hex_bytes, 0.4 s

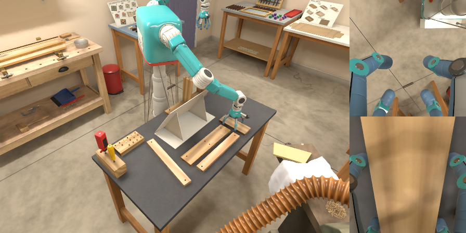R 408 1016 1126, -1 100 -1, -100 -1 -2, 117, tips 0 -65 123, 66 0 124, 0 66 123, -65 0 123. L 233 608 1838, -1 100 -1, -49 -2 -87, 56, tips 0 35 123, 34 0 123, 0 -34 123, -34 0 123. Base. Camera 1033, 0 65 76, 100 -1 0

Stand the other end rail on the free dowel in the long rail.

7FF80782080080080051A8008C28186CE8008098006CD80893980080A8008008008008008008FE800800800800800800800800800800800800800800800
